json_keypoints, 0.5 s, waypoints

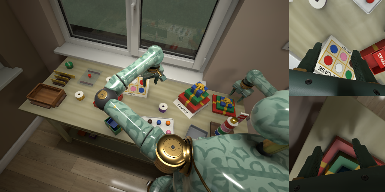R 642 -269 47, 0 0 -100, -82 -58 0, 58. L 513 334 224, 8 3 -100, -46 89 -1, 58. Base. Camera -63 334 853, 61 3 -79, 11 -99 6
{"right": {"points": [642.6, -269.2, 166.7, 673.8, -246.7, 46.5, 610.3, -291.7, 46.8]}, "left": {"points": [503.9, 330.7, 343.9, 495.1, 368.3, 223.8, 530.7, 299.2, 224.7]}, "base": [0.0, 0.0, 0.000]}

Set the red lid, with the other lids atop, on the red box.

{"right": {"points": [642.7, -269.4, 166.6, 673.9, -246.9, 46.5, 610.4, -292.0, 46.7]}, "left": {"points": [504.4, 132.5, 353.7, 525.1, 166.9, 234.1, 516.1, 89.8, 235.6]}, "base": [0.0, 0.1, 0.000]}
